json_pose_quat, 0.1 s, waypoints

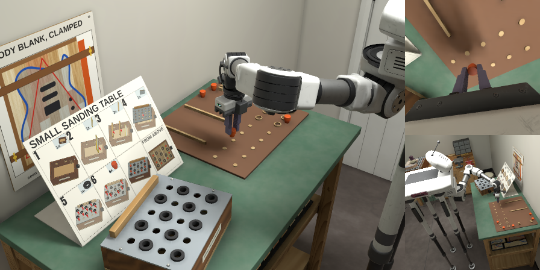R 637 67 944, 1 0 -100, -30 -95 0, 21. Base. Camera 19 1117 1758, 47 -68 -57, -82 -57 0
{"arm": {"position": [0.637, 0.067, 0.944], "rotation": [0.001, -0.988, 0.152, -0.006], "gripper": 0.021}, "base": [0.000, 0.000, 0.000]}

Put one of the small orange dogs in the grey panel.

{"arm": {"position": [0.627, 0.097, 0.949], "rotation": [0.001, -0.991, 0.135, 0.000], "gripper": 0.000}, "base": [-0.001, 0.000, 0.000]}
